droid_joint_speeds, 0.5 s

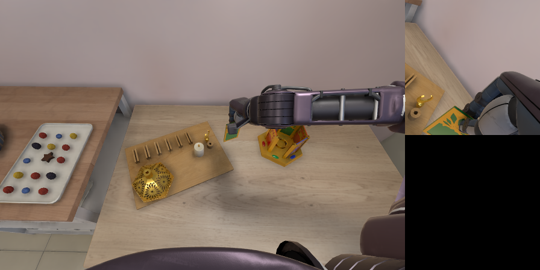R joints 94 52 -105 135 43 -68 79, 442 -96 224, 7 2 -100, 96 28 7, 0, tips 13 32 105, 20 43 106, 7 44 106, -8 35 47, -18 35 43. Torso joints 675. Base. Head 0 56. Camera 122 -2 634, 56 0 -83, 0 -100 0

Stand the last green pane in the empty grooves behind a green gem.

[-0.03, 0.42, 0.06, 0.05, -0.02, -0.28, 0.22, 1.00, 0.000, 0.000, 0.000, 0.000, 0.000, 0.000, 0.000, 0.000, 0.000, 0.000, 0.000, 0.000, 0.000, 0.000, 0.000, 0.000, 0.000, 0.000, 0.000, 0.00, 0.00]
